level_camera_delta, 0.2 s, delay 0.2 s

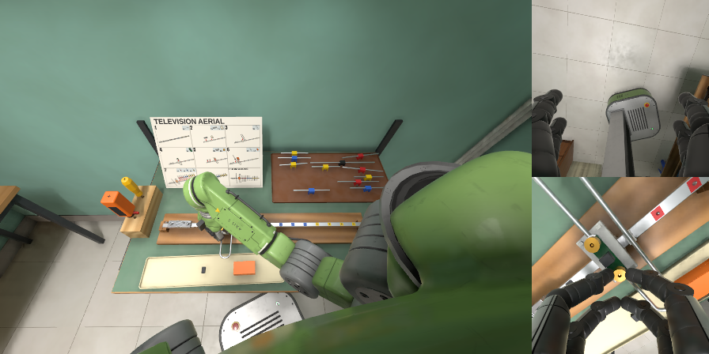R -164 693 256, -4 100 -5, 79 0 -61, 11, tips 18 -14 147, 18 13 146, -18 7 145, -18 -7 145. L -484 639 -311, 0 100 0, -15 0 99, 126, tips 18 74 147, 18 -74 147, -18 -74 147, -18 74 147. Base. Head -25 55. Camera 773, 0 82 57, 100 0 0

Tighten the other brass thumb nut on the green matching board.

R507501498500452500504t500498500i500503500m500501500r500499500 L500500500 B500500500
